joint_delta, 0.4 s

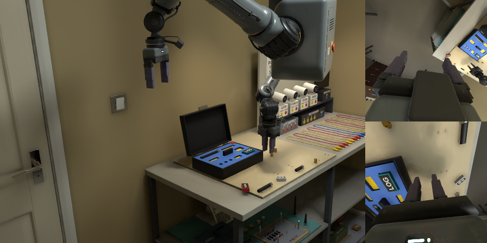R joints 40 63 -103 120 -42 -45 61, 186 -277 113, 0 0 -100, -92 38 0, 30. L joints -38 136 45 113 -72 30 149, 448 291 545, 0 0 -100, 0 -100 0, 94. Torso joints 748. Base. Camera -228 1445 803, 43 -85 -29, -90 -44 -4

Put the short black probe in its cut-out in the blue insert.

R403561401524782452297500 L499500500500501498501500 T501 B500500500
